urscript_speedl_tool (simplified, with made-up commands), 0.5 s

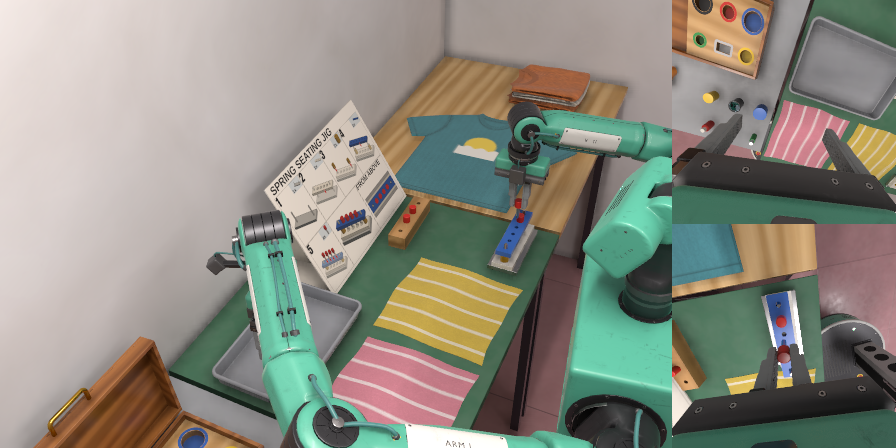R 354 1061 1393, 1 100 -1, 88 -1 -47, 17. L -158 941 908, 0 100 0, 33 0 94, 110. Base. Camera 1200, -4 62 78, 100 6 0

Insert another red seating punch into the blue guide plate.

right: speedl(in_tool([0.001, 0.001, 0.056, 0.00, 0.00, 0.00]), a=5)
right: rq_move(224)
left: speedl(in_tool([0.000, 0.000, 0.000, 0.00, 0.00, 0.00]), a=5)
left: rq_move(0)
set_base([0.000, 0.000, 0.000])
